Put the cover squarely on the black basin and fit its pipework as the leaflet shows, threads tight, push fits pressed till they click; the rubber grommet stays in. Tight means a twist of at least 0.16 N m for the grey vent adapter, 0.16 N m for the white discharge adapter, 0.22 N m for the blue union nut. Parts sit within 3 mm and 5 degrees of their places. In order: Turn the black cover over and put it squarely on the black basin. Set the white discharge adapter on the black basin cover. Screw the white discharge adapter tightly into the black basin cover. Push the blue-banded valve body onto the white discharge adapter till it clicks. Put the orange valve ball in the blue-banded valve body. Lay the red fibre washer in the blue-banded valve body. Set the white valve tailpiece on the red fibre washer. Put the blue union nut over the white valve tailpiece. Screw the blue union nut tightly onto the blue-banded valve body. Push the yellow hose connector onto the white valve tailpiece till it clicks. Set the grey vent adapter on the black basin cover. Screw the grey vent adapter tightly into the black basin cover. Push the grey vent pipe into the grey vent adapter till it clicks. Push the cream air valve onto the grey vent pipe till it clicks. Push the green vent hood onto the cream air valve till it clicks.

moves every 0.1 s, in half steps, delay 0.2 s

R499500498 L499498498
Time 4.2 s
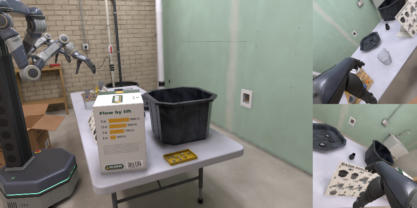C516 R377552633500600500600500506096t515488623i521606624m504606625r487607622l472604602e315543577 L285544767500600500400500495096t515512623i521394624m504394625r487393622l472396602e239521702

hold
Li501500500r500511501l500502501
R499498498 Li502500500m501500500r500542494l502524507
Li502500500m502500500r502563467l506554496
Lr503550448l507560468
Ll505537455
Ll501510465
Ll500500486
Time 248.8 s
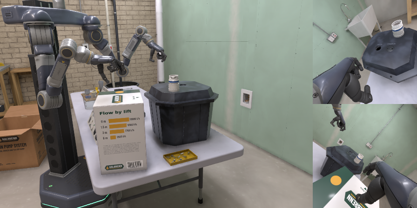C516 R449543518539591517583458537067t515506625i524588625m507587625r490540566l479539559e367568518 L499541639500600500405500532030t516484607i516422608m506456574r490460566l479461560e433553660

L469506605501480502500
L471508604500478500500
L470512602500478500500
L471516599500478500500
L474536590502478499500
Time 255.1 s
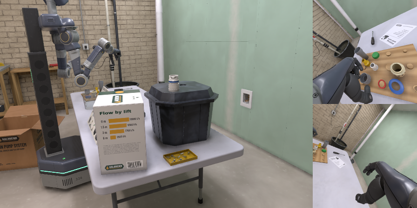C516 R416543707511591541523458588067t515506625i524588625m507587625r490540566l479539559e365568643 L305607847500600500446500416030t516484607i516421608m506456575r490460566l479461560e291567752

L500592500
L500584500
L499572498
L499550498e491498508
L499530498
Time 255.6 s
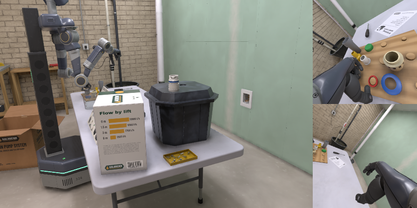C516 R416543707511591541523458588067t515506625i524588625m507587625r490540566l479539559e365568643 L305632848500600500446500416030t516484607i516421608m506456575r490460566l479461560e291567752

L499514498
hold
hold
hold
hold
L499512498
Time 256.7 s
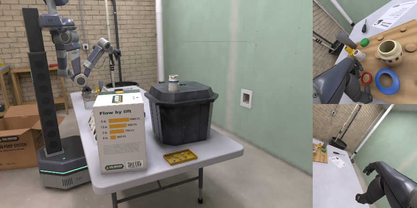C516 R416543707511591541523458588067t515506625i524588625m507587625r490540566l479539559e365568643 L305644848500600500446500416030t516484607i516422608m506456575r490460566l479461560e290567755

Lt500496500i500500499
Lt499498499i500501498m500500498r500500498l500500499
Lt500497498i501503497m500500497r500500497l501500497
Lm500500497r500500497
L500496500t501496499i501505499m500500497r500500497l501499497
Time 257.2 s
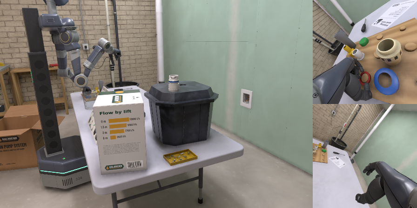C516 R416543707511591541523458588067t515506625i524588625m507587625r490540566l479539559e365568643 L305645848500600500446500416021t516478607i517427607m506456573r490460565l478461559e290566755

L500488500m500500497r500500497
L499476498500502500500t500495499m500500497r500500497l500500498
L499454498500504500500m500500497r500500497l500500498
L501432497500506500500m500500497l500500498
L505412497500508500500m500500497r500499497l500499498
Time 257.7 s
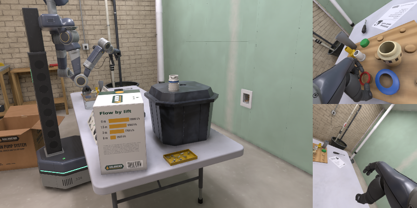C516 R416543707511591541523458588067t515506625i524588625m507587625r490540566l479539559e365568643 L305641848500600500445500416021t517479607i517428607m506456569r490460560l479460555e290567754

L512400492500510500500
L525398487500510500500m501500497l500499498
L536402482499512498500
L549410476497516499500m500499498r500499499l500499499
L559418470498516501500
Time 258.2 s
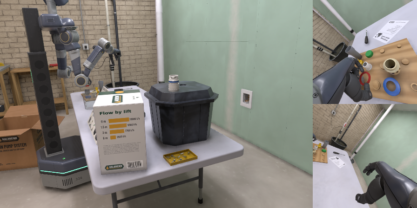C516 R416543707511591541523458588067t515506625i524588625m507587625r490540566l479539559e365568643 L309616846500600501439500421021t517479607i517428607m507456564r490459557l478459552e291568750

L570428465500518500500
L577438461499518498500r499498499
L580446458499518498500
L585454458500518500500
L586456457500518500500e499498513
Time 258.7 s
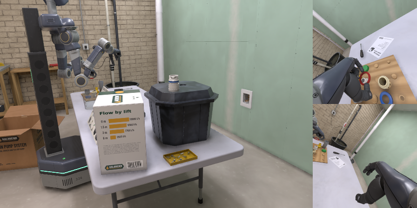C516 R416543707511591541523458588067t515506625i524588625m507587625r490540566l479539559e365568643 L328595837500600500427500432022t517478607i517428607m506455563r490457556l478458551e293568749

L586456457499518498500e498496520
L586458457499516498500e502494525
L586458457499516498500
L585456455500516500500
L585456455500518500500
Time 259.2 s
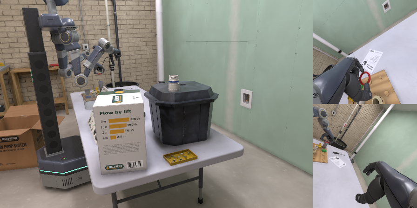C516 R416543707511591541523458588067t515506625i524588625m507587625r490540566l479539559e365568643 L352584825500600500416500445022t517478607i517428607m506455563r490457556l478458551e293567753

L586458457499518498500
L586458457499516498500
L585456455500514500500
L586456457502516499500
L586456457501516497500
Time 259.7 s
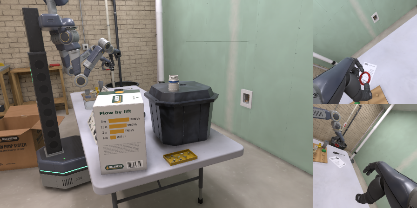C516 R416543707511591541523458588067t515506625i524588625m507587625r490540566l479539559e365568643 L377572813499600500409499459022t517478607i517428607m506455563r490457556l478458551e299563766

L585456455499516498500
L585458455499516498500e558460546
L586458457499514498500
L585456458502514499500
L585456455502516499500
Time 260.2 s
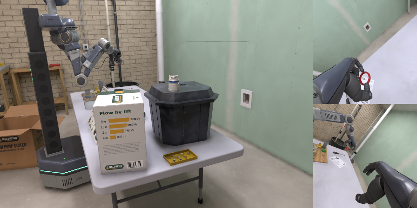C516 R416543707511591541523458588067t515506625i524588625m507587625r490540566l479539559e365568643 L401560801500600500404500474022t517478607i517428607m506455563r490457556l478458551e313554780

L584456456499516498500
L580458458499514498500
L566466465501512497500
L549474473501508497500
L525484487
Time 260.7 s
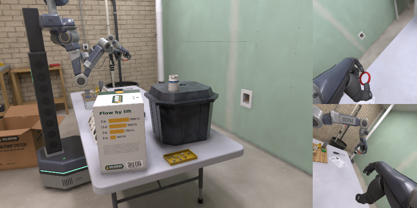C516 R416543707511591541523458588067t515506625i524588625m507587625r490540566l479539559e365568643 L425549789500600500401499488022t517478607i517428607m506455563r490457556l478458551e332540785

L506494494500502500500
hold
hold
hold
hold
L496500500
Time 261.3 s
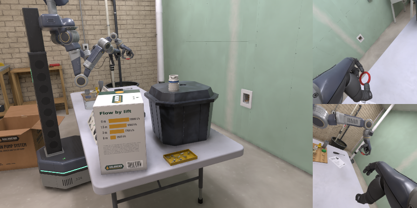C516 R416543707511591541523458588067t515506625i524588625m507587625r490540566l479539559e365568643 L430546787500600500400500491022t517478607i517428607m506455563r490457556l478458551e338536785

hold
hold
hold
B501498498
B503492491
B506484481
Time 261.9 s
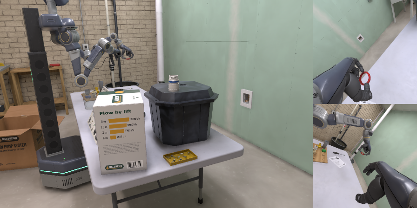C516 R416543707511591541523458588067t515506625i524588625m507587625r490540566l479539559e365568643 L430546787500600500400500491022t517478607i517428607m506455563r490457556l478458551e338536785

B509476471
B512468461
B515460453
B517454445
B518448439
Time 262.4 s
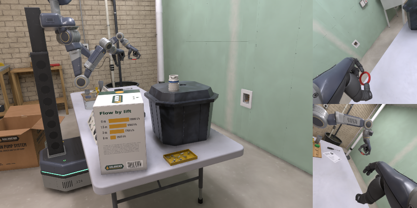C516 R428543687515591539532458585067t515506625i524588625m507587625r490540566l479539559e370568631 L450547766500600500400500501022t517478607i517428607m506455563r490457556l478458551e355536775

B519444433
B520440429
B521437426
B521436425
B521436424
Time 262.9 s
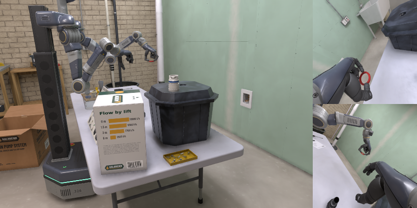C516 R449543635524591534553458574067t515506625i524588625m507587625r490540566l479539559e379568597 L490547705500600500404500526022t517478607i517428607m506455563r490457556l478458551e399536740

B521437424
B521438427
B520441431
B518446436
B516452442
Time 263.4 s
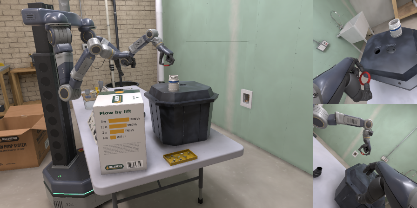C516 R456543570533591526571458556067t515506625i524588625m507587625r490540566l479539559e378568554 L516547625500600500415500553022t517478607i517428607m506455563r490457556l478458551e438536685

B515458449
B513464457
B511471466
B508479475
B505488485
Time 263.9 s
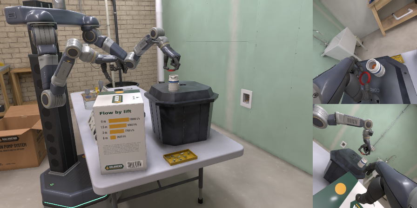C516 R450543525538591519581458540067t515506625i524588625m507587625r490540566l479539559e369568524 L519546568500600500427500569022t517478607i517428607m506455563r490457556l478458551e456536639

L500498507
Lt501495498i500504499
hold
hold
hold
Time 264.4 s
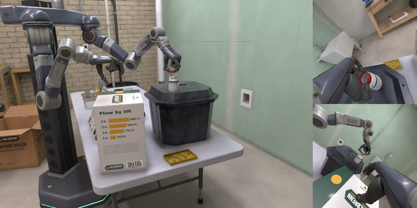C516 R448542518539591517583458537067t515506625i524588625m507587625r490540566l479539559e366568517 L519546558500600500430500571022t517478606i517428608m506455563r490457556l478458551e459536627

L506508498499500503500
L511514502497500507500
L509516504
L504514502498500501500
hold
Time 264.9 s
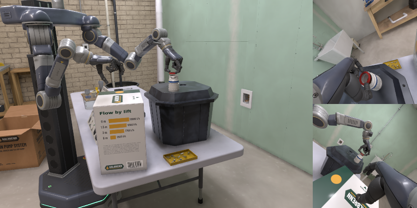C516 R448543517539591517583458537067t515506625i524588625m507587625r490540566l479539559e366568517 L520549558497600499430498571022t517478606i517428608m506455563r490457556l478458551e459536627

L498500501
hold
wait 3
L497500499
L497502499
L498504501t500496499i501504499
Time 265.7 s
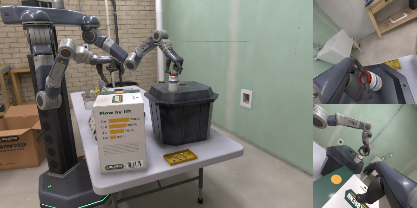C516 R448543517539591517583458537067t515506625i524588625m507587625r490540566l479539559e366568517 L521550558497600498430499571022t517478606i517428608m506455563r490457556l478458551e458537627

Lt500499500i500501500
L498500501t500501500i500499500
Lt500503500i500498500
Lt499504500i499496500
L498496501t499506501i499494500m500501505r500502504l501502503
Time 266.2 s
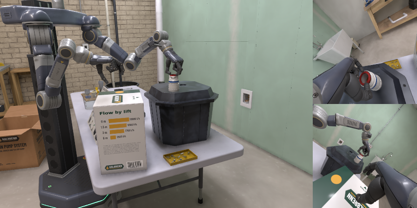C516 R448543517539591517583458537067t515506625i524588625m507587625r490540566l479539559e366568517 L521551558497600498430499571022t517479606i517427608m506455563r490457556l478458551e458537627

Lm500501506r500501503l500501503
L498496501m500500506r500502506l501502505
Lm500500506l500501503
Lt499500500m500500505r500500504
Lr500500502l500500502
